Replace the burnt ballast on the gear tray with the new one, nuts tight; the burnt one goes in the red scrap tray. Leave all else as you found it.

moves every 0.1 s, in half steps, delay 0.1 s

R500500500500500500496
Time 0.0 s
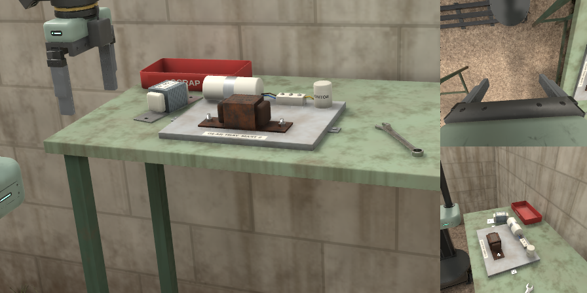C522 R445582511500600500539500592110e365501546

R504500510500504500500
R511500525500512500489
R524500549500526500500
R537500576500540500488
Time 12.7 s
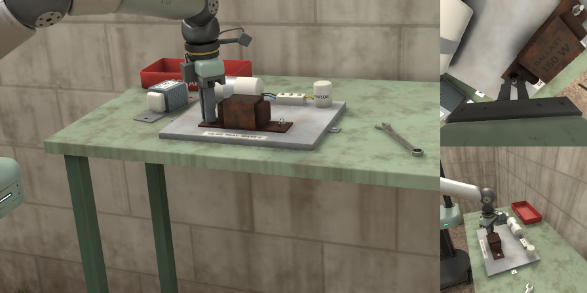C522 R485623597500600500534500406012e427544531

R500498498500500500508
R500500500
hold
R498502500500508500500
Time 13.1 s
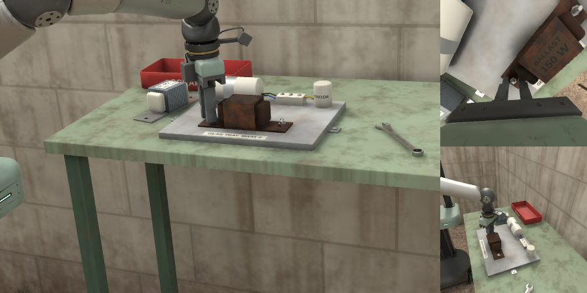C522 R485623597500600500534500406020e427544531

R498500500500548500500e498492504
R500500500500592500500
R500500502502610500500
R500498500500612500500
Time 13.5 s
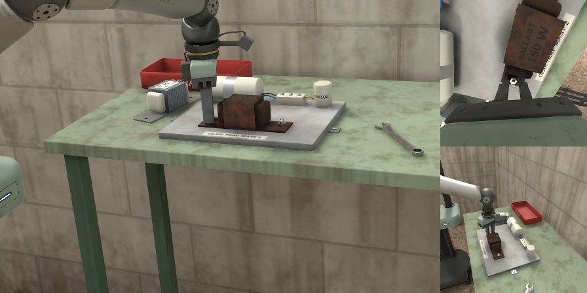C522 R485623597500600500487500401020e426542532

R500500498500612502500
R500500500500612500500
R500500500500614500500e485478525
R500498502500614500500
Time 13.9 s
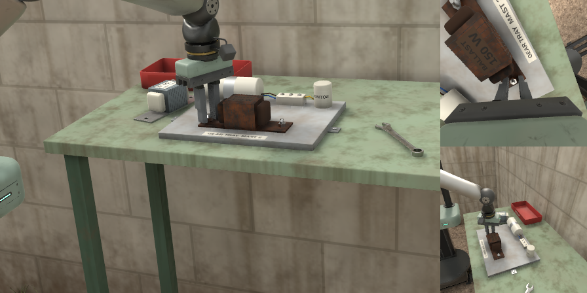C522 R485623597500600500416500446020e422535539

R500500500500612500500
R500500500500612500500
R500500500500612500500
R500500500500612500500e489486526
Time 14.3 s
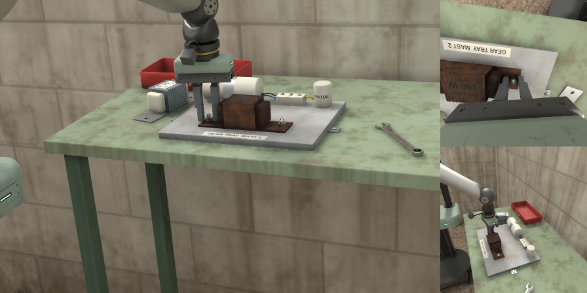C522 R485623597500600500405500530020e419530545

R500498500500612500500
R500500498500612502500
R500500500500612500500
R500500500500612500500
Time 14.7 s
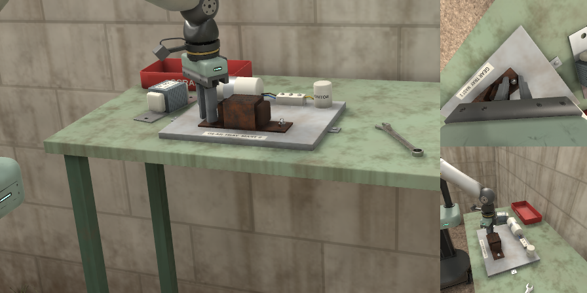C522 R485623597500600500461500592020e416527552

R500500500500614500500
R500500500500614500500
R500500500500612500500
R500500500500612500500
